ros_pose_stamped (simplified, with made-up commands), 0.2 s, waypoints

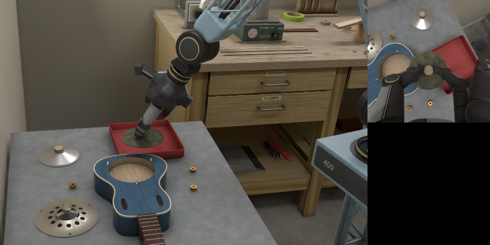R 530 -386 128, 33 -34 -88, -66 -75 4, 20, tips 0 -23 176, 30 116 165, 0 20 178, -30 108 170. Camera 1017 730 780, -42 -78 -46, -89 45 7
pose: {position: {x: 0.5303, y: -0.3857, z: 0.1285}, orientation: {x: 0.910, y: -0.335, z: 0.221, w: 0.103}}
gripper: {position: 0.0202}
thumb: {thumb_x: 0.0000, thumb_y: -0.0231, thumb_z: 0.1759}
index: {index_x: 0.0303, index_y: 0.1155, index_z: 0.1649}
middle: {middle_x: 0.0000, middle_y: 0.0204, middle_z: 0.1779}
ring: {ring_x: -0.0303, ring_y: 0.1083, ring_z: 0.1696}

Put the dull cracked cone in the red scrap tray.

pose: {position: {x: 0.4980, y: -0.4330, z: 0.1135}, orientation: {x: 0.881, y: -0.404, z: 0.213, w: 0.124}}
gripper: {position: 0.0055}
thumb: {thumb_x: 0.0000, thumb_y: -0.0189, thumb_z: 0.1748}
index: {index_x: 0.0303, index_y: 0.1161, index_z: 0.1642}
middle: {middle_x: 0.0000, middle_y: 0.0147, middle_z: 0.1761}
ring: {ring_x: -0.0303, ring_y: 0.1094, ring_z: 0.1686}
